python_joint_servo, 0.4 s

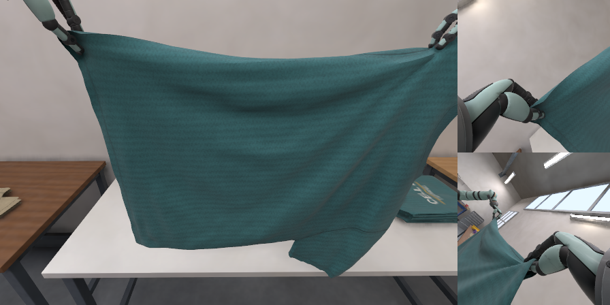R joints 83 53 22 52 140 -126 9, 509 -348 1477, 32 69 -65, 27 59 76, 0, tips 9 34 104, 18 37 104, 3 42 107. L joints 104 78 -45 90 116 -89 61, 506 239 1478, 37 -26 -89, -89 16 -42, 0, tips 13 -30 106, 18 -42 105, 4 -39 105. Torso joints 328. Base. Head 0 25. Camera 112 -1 1487, 88 0 -47, 0 -100 0
right.servo_j([1.451, 0.927, 0.379, 0.911, 2.452, -2.202, 0.163])
right.gripper.move(0.000)
right.move_thumb(0.009, 0.034, 0.104)
right.move_index(0.018, 0.037, 0.104)
right.move_middle(0.003, 0.042, 0.107)
left.servo_j([1.810, 1.358, -0.789, 1.575, 2.022, -1.561, 1.067])
left.gripper.move(0.000)
left.move_thumb(0.013, -0.030, 0.106)
left.move_index(0.018, -0.042, 0.105)
left.move_middle(0.004, -0.039, 0.105)
torso.move(0.328)
base.move(0.000, 0.000, 0.000)
head.move(-0.001, 0.436)

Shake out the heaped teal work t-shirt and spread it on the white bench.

right.servo_j([1.457, 0.990, 0.307, 0.950, 2.517, -2.137, 0.163])
right.move_thumb(0.017, 0.063, 0.089)
right.move_index(0.015, 0.020, 0.094)
right.move_middle(0.005, 0.028, 0.099)
left.servo_j([1.850, 1.373, -0.762, 1.586, 2.051, -1.616, 1.098])
left.move_thumb(0.017, -0.064, 0.089)
left.move_index(0.014, -0.019, 0.093)
left.move_middle(0.004, -0.029, 0.099)
torso.move(0.284)
